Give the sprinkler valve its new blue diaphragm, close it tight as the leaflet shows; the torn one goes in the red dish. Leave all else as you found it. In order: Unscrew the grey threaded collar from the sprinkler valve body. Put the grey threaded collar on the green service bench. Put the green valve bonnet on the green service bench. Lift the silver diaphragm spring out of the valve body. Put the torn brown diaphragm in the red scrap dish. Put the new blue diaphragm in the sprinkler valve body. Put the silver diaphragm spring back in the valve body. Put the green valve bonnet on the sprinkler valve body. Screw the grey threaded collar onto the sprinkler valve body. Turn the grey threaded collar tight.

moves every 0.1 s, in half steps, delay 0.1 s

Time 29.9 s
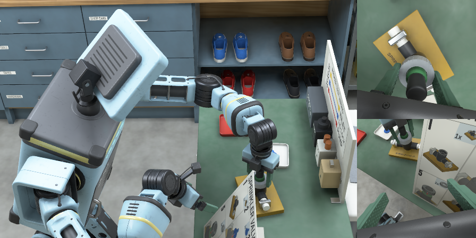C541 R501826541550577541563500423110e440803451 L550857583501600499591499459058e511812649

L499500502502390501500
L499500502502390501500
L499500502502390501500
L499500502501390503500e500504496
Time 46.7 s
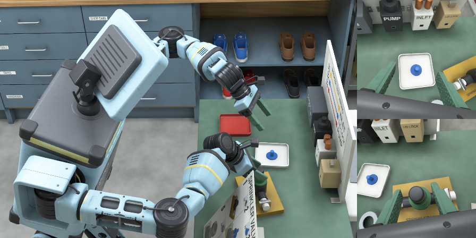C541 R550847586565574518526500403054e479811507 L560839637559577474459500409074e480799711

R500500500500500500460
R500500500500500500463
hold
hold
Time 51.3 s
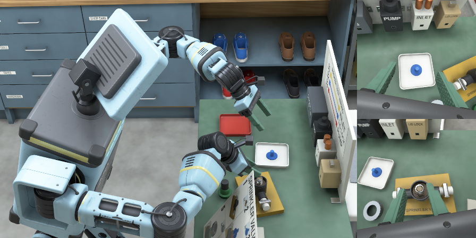C541 R547845586564575520530500405038e479811505 L560839637559577474459500409074e480799711

R519540503500502500500
R513536502
R506522501
R502506501
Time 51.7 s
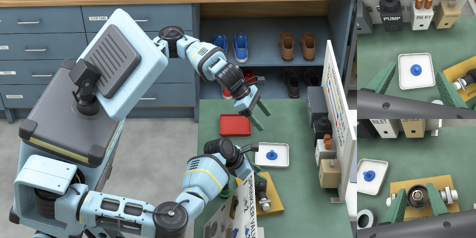C541 R550852586564575519529500404038e478815507 L560839637559577474459500409074e480799711

hold
hold
R500506500
R500510500
R500510500
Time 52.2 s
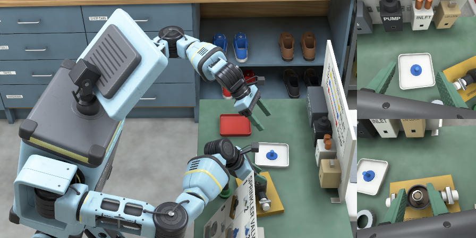C541 R550853586564575519529500404038e478815507 L560839637559577474459500409074e480799711

R500506500
hold
hold
R500500500500500500462
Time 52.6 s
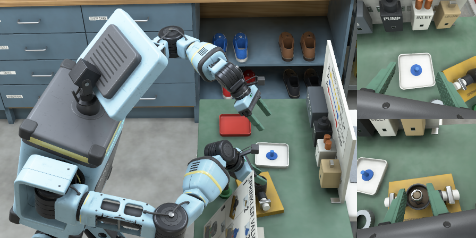C541 R550854586564574519529500404038e478816507 L560839637559577474459500409074e480799711

hold
hold
hold
R500498500
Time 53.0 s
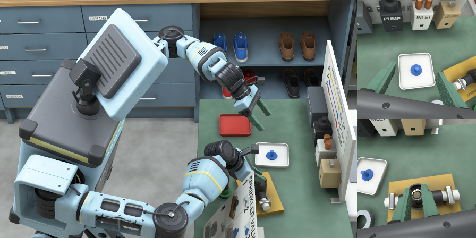C541 R550854586564574519529500404018e478816507 L560839637559577474459500409074e480799711

R499480502
R499460502
R498450499e505466498
R496448498 L500500496500502500460
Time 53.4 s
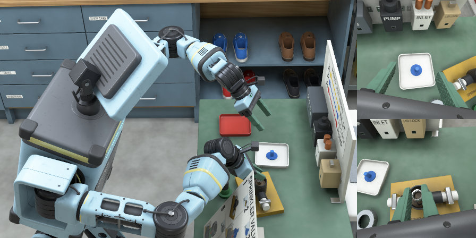C541 R550849586564574519529500404018e479812507 L560839637559577474459500409074e480799711

R485446490500498500500 L495500473500506500460
R470442483500494500500 L489502446500510500460
R454434471500492500500 L482504418502516501471
R441430462500488500500 L478504400502520501500
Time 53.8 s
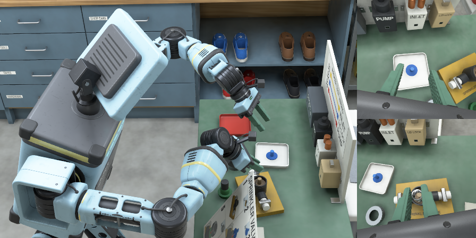C541 R545836584564574521532500405018e478805500 L559840629557577471454500411033e485799707

R437430451500486500500 L477504393500520500500
R439432443500488500500 L477504393499520502500
R443438434499488502500 L479504394501520503500e548494439
R446446424499486502500 L478506396502522501500e545492435
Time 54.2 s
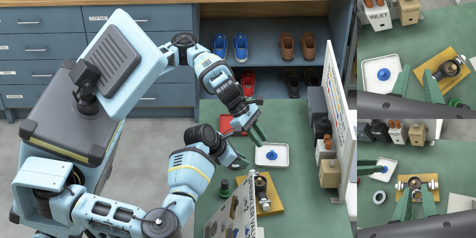C541 R532821572562574527540500408018e472799484 L554840606551578463441500419026e496800694

R448458416501486503500 L481510404502520501500
R447470412502486501500 L485516417499516502500
R447482409500486500500 L495528442499510502500
R449490413499488502500e424502423 L503540466
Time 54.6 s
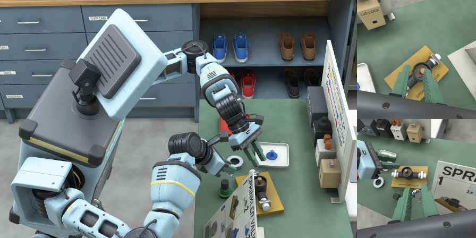C541 R521813554559574533550500413018e458799465 L550843586545578457431500428026e503801682

R459496429499490502500e432504438 L506544483500502500500
R471498450500492500500e448506457 L507540490
R486502475 L506524496
hold
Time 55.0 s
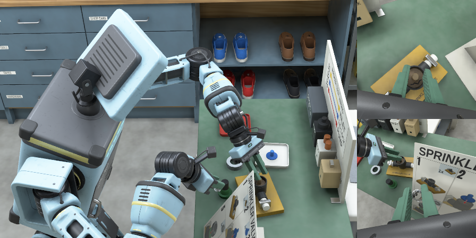C541 R513812540556574537555500417018e447799456 L552852582544579456430500429026e504805679

hold
hold
L497506501
L495510502
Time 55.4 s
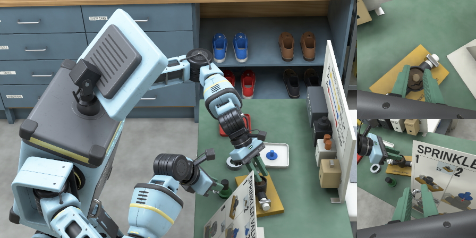C541 R513812540556574537555500417018e447799456 L552852582544578456430500429026e504805679

L495510502
L497506501
hold
hold
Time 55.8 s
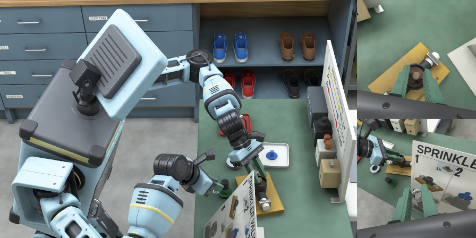C541 R513812540556574537555500417018e447799456 L551854582544579456430500429026e504806680

L500500500500500500475
hold
hold
hold
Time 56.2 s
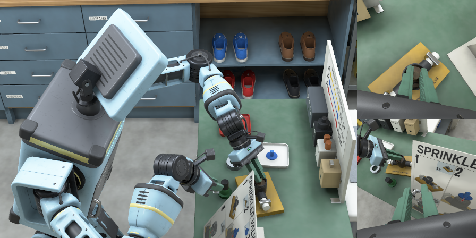C541 R513812540556574537555500417018e447799456 L551854582544578456430500429012e504806680

L500490500
L500472500
L501456503
L498452508500498500500
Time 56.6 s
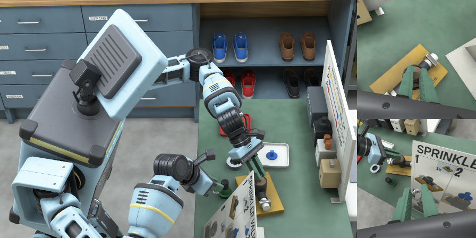C541 R513812540556574537555500417018e447799456 L551849583544578456430500429012e504803680

L495462529500494500500
L491484560500488500500
L487502585500484500500
L486510600500482500500e451498576
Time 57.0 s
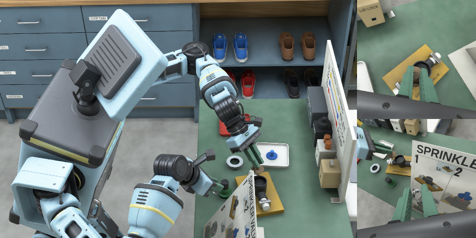C541 R513812540556574537555500417018e447799456 L549845594548578460436500423012e499802689

L486514607500482500500e443498579
L483514607500480500500e439500575
L481518607502480501500
L484512606501480498500
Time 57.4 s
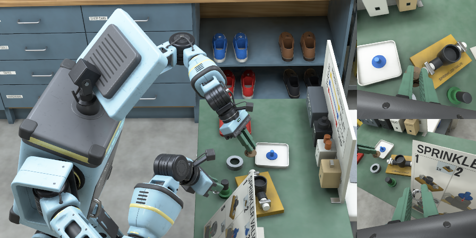C541 R513812540556574537555500417018e447799456 L545847618553578467448500415012e486802706

L484516606500480500500
L483514607502482501500
L483514607502482501500
L483516607500480500500
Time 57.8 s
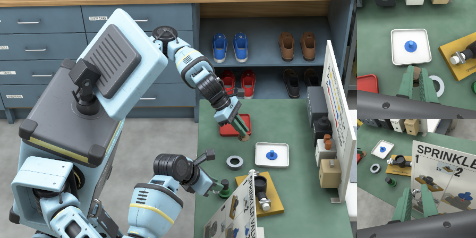C541 R513812540556574537555500417018e447799456 L542851641557578475460500408012e468802719

L483514607500480500500
L482514605500480500500
L484518601502482501500
L485526595502482501500
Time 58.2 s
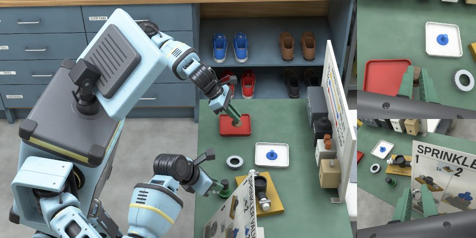C541 R512812540556574537555500417018e447799456 L538854664560578484474500403012e451801726

L489532573500486500500e454498513
L492538539e479504506
L497532514500498500500e495506502
L500516504
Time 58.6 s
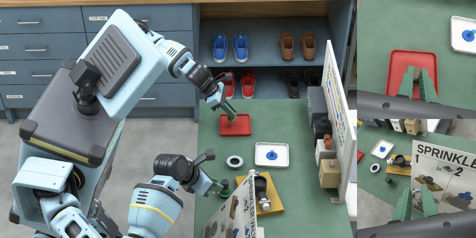C541 R513812540556574537555500417018e447799456 L536861674561578488481500402012e444801728

hold
hold
hold
L501518498
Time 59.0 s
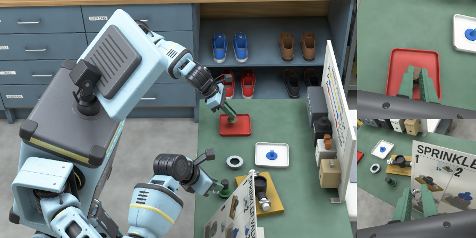C541 R513812540556574537555500417018e447799456 L536862674561578488481500402012e444801728

L501534498
L500534500
L499524502500500500516
hold
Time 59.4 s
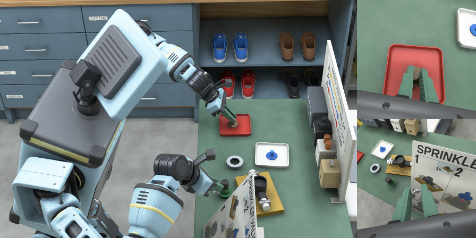C541 R513812540556574537555500417018e447799456 L536868674561578488481500402019e446801727

L500504500
hold
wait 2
L487482503
L479466501500500500504
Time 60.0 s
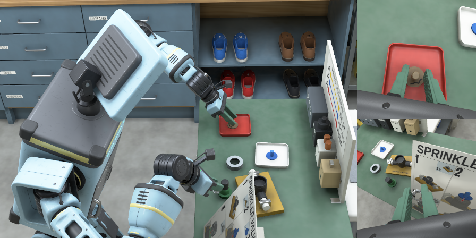C541 R513812540556574537555500417018e447799456 L536869674561578488481500402028e445801728

L489462486500502500500
L508468466500506500500
L532480444500508500500
L550494429498508499500
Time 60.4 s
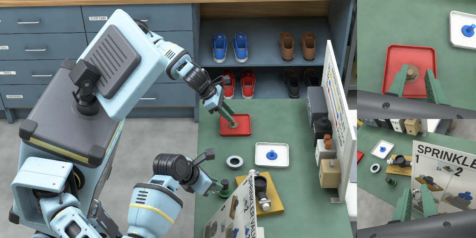C541 R512812540556574537555500417018e447799456 L535861670561578486478500402032e448801727

L560498423498510499500
L559500424501510498500
L557498425501510498500e585504459
L556498423498510499500
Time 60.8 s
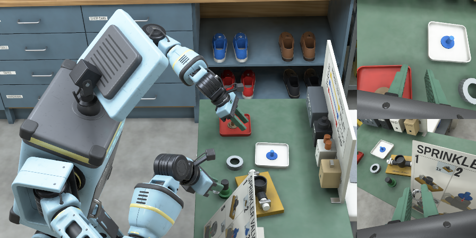C541 R513812540556574537555500417018e447799456 L548861653560578482471500404032e468804719

L558496424499510497500
L552500430501510498500
L543498443498508499500
L532498458498506499500
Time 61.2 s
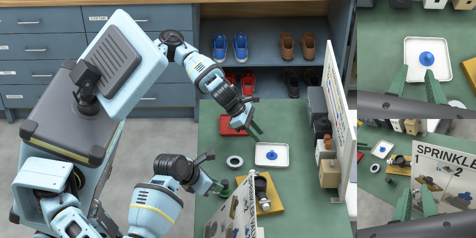C541 R513812540556574537555500417018e447799456 L560860638559577477464500407032e482805709

L515500478
hold
hold
hold
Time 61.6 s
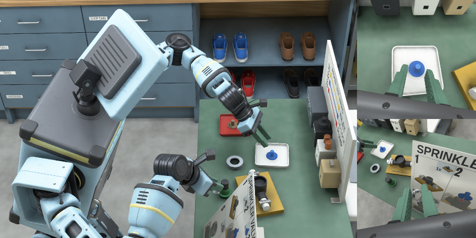C541 R513812540556574537555500417018e447799456 L563860633559577476462500408032e485805707

L500500500
L507504495
L519514485
L524522483
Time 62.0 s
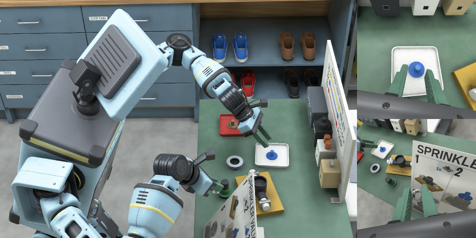C541 R512812540556574537555500417018e447799456 L565861632559577476462500407032e486806705

L521528484
L516530490
L509532495
L504524497
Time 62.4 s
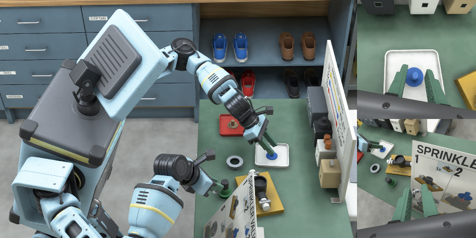C541 R513812540556574537555500417018e447799456 L568868630559577476462500407032e489808702

hold
L500502500
L499500502500500500468
hold
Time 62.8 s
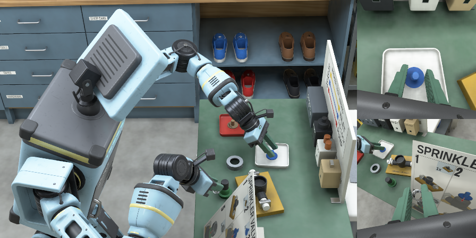C541 R513812540556574537555500417018e447799456 L568869630559577476462500408023e490809701

hold
hold
hold
hold
L501478498
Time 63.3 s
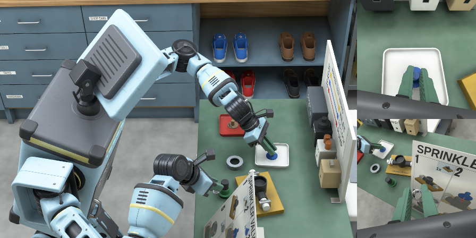C541 R513812540556574537555500417018e447799456 L568869630559577476462500408012e490809702

L496454494500502500500
L484440479500508500500
L470440461500514500500
L456442440500520500500
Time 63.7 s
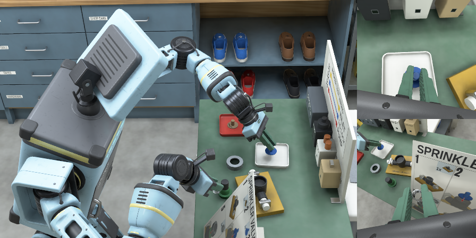C541 R513812540556574537555500417018e447799456 L565858625558577472457500410012e489805702

L446450429500524500500
L440460422500524500500e515480483
L438470418499524502500
L434482416499526502500
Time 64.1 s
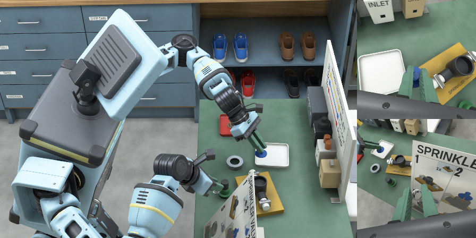C541 R513812540556574537555500417018e447799456 L552848609552577463441500419012e492801699

L437490420500524500500
L449492435500520500500
L463494453500514500500
L481496475
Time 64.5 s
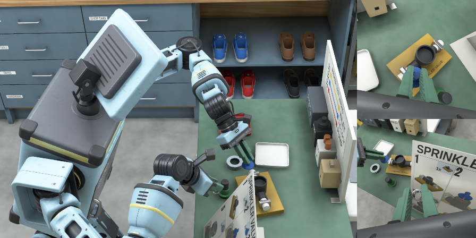C541 R513812540556574537555500417018e447799456 L541847594546577455430500429012e497801693

L495500493500502500500
L500500500
hold
L501500498
L509500491505500504500
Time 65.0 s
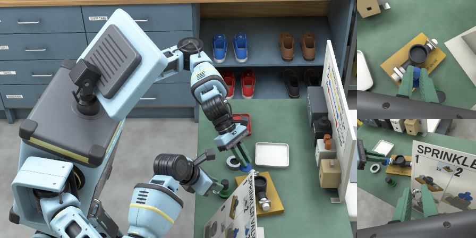C541 R513812540556574537555500417018e447799456 L540847593545577455429500429012e497801693

L519502480508500511500
L531504468513500515500
L537504460516500517500
L535504461519500516500
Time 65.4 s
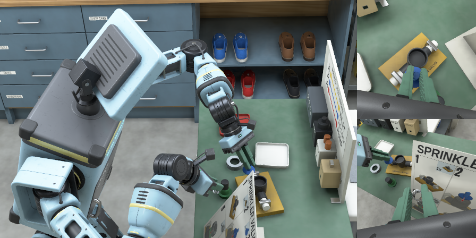C541 R513812540556574537555500417018e447799456 L545847588538584461429499429012e503799681

L530504466515500514500e527480431
L520506477511500510500
L511508487506500505500
hold
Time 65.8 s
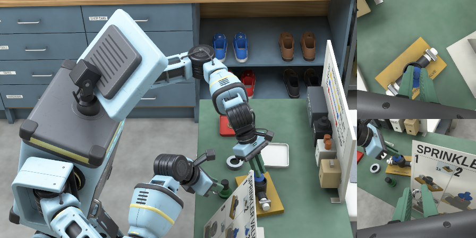C541 R513812540556574537555500417018e447799456 L551848582530591470429500429012e508796670

hold
hold
hold
hold
L502504501
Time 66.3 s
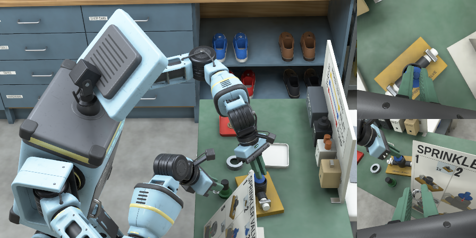C541 R513812540556574537555500417018e447799456 L551849582530591470429500429012e508796670

L502510501
L502512501
L500512500
L501510498
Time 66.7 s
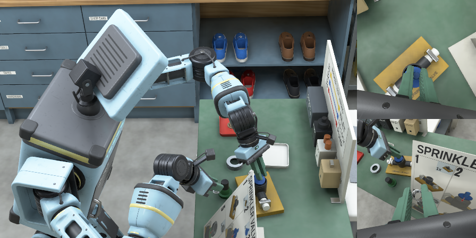C541 R513812540556574537555500417018e447799456 L552851582530591470429500429012e508797670

L501510498
L500510500495500496500
L498508504489500490500
L498508504486500487500
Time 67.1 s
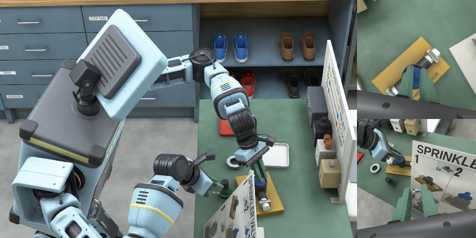C541 R513812540556574537555500417018e447799456 L552853582533588467429500429012e507799672

L496506503485500486500
L496506503485500486500
L497504505486500487500
L498506504489500490500
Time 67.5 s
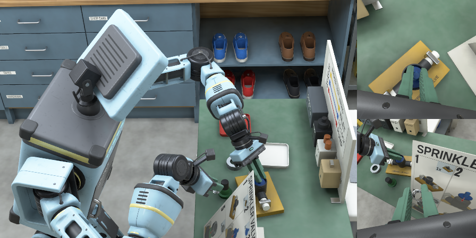C541 R513812540556574537555500417018e447799456 L551854582542580457429500429012e505803679

L496508503493500492500
L497506501
hold
L499504502
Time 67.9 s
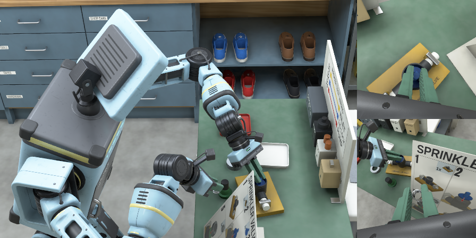C541 R513812540556574537555500417018e447799456 L551855582545577454429500429012e504805680

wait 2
L499502502
L499500502502500501510
R507508512500504500500
R516520530500510500500 L499498502500500500500
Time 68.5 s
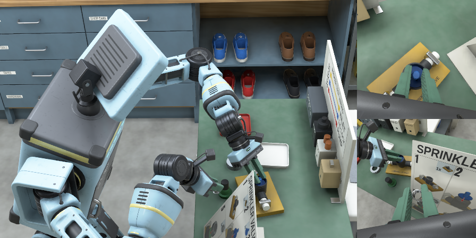C541 R513812541556574537554500416018e448800457 L551855583545577455429500429022e504805681

R525536548500518500500 L494486508
R532544562500522500500 L488470516
R533548570500524500500 L486462533500496500500
R533550570500524500500 L492464552500492500500
